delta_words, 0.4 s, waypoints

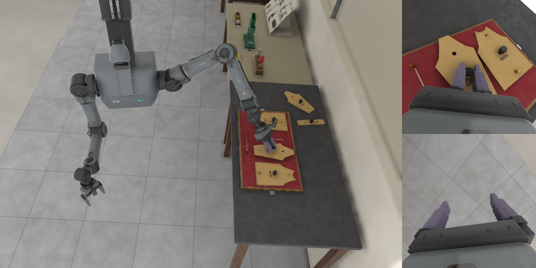R -520 1757 945, 16 98 -10, -63 3 -77, 94. L 462 1450 1103, 55 67 -50, -68 0 -74, 21. Base. Camera 2315, 4 77 63, 100 -5 0

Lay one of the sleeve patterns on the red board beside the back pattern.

R up 1 L down 9 near 2 tipaway 0 close 21 B500500500
